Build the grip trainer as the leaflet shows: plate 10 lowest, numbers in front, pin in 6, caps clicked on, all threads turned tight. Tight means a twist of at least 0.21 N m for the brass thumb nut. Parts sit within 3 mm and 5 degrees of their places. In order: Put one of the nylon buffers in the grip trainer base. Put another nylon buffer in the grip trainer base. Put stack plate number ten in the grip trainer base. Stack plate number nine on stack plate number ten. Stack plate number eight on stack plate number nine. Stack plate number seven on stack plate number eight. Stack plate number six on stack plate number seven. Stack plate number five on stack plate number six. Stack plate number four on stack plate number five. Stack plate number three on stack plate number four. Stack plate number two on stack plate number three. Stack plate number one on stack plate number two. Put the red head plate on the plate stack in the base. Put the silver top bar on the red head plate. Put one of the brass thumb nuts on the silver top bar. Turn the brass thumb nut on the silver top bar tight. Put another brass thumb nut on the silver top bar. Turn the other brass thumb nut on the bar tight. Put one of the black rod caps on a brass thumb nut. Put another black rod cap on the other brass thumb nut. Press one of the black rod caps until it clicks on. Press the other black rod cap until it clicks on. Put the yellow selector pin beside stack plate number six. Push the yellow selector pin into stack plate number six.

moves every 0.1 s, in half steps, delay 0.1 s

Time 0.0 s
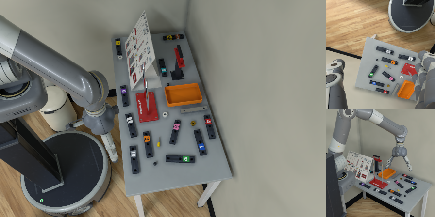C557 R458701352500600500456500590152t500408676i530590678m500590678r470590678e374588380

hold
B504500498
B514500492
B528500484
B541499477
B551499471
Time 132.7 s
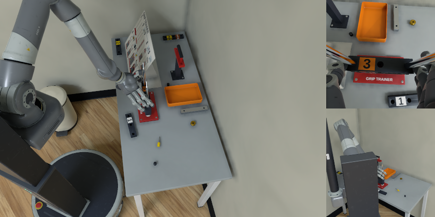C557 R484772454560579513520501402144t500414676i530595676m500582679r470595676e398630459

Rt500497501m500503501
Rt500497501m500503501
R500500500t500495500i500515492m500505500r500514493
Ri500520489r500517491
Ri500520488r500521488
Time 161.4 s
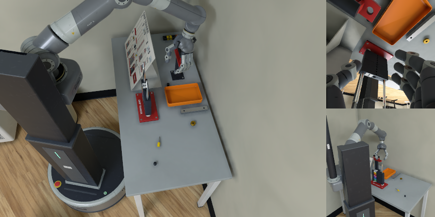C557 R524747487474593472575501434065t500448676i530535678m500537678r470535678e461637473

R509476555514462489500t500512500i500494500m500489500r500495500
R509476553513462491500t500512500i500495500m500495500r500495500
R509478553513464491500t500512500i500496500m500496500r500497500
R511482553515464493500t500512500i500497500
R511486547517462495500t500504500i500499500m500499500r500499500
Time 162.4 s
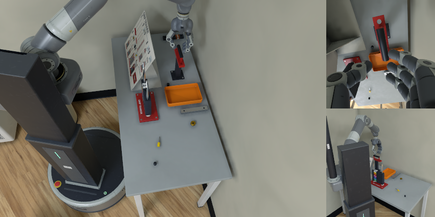C557 R531740514500600492600500501031t500471676i530525678m500525678r470525678e456628471

R507504523512476500500t500514496i500493498m500493498r500493498
R506504519510478500500t500500501i500501500m500501500r500501500
R505502513508484500500t500497502
R504502509504490501500
R501502506502496502500
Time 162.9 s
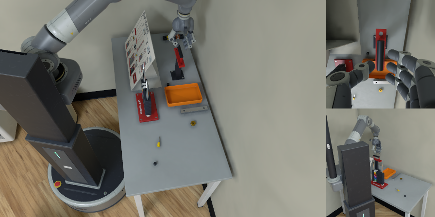C557 R532740519500600500598500519028t500474676i530525678m500524678r470525678e459629468

hold
hold
hold
hold
R500512500
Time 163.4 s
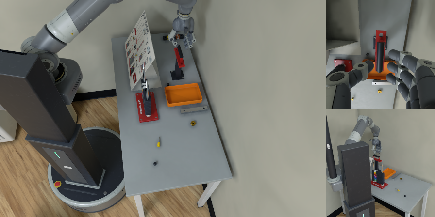C557 R532741519500600500598500519029t500472676i530525678m500525678r470525678e459629468

R500526498
R500540498
R500546498
R498544498
R500534500
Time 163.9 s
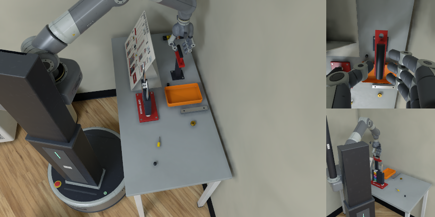C557 R532751519500600500598500519029t500472676i530525678m500525678r470525678e461634470

R500522500
R500512500
R500504500
hold
hold
Rt500505500i500497500m500497500r500496500
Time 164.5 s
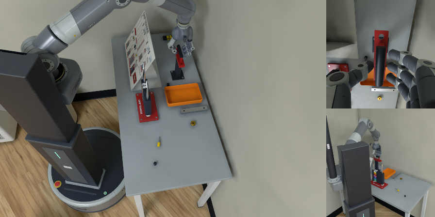C557 R532754519500600500598500519029t500472676i530525678m500525678r470525678e462636470

Rt500511500i500489500m500489500r500489500
Rt500507497i500497499m500497499r500497499
Rt500503500i500499500m500498500r500498500
Rt500499500i500496500m500496500r500495500
Ri500497501m500497501r500496501
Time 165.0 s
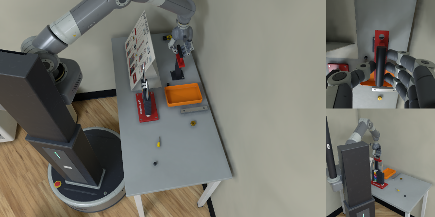C557 R532754519500600500598500519018t500478676i530520678m500519678r470519678e462635470

Ri500496500m500496500r500495500
Rt500504498i500499499m500499499r500498499
Rt500516494i500493497m500493497r500493497
Rt500527488i500488495m500488495r500487494
Rt500530485i500485494m500485494r500484493
Rm500485494
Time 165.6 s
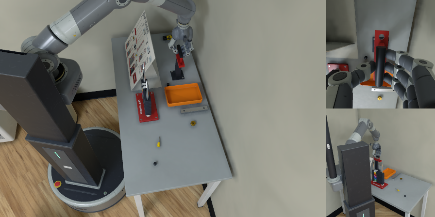C557 R532755519500600500598500519013t500480675i530517677m500517677r470516678e462636470

Rt500528486i500484494
Rm500484494
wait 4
R500496500
hold
hold
R498488500e500494492
R498480500
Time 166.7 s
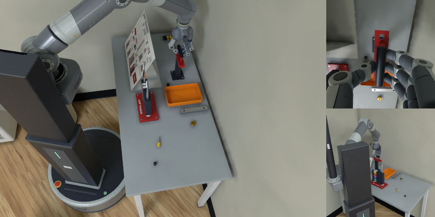C557 R532755519500600500598500519013t500480675i530517677m500516677r470516678e462635469

R500460498
R498438500
R498418500
R500404500
R500400500
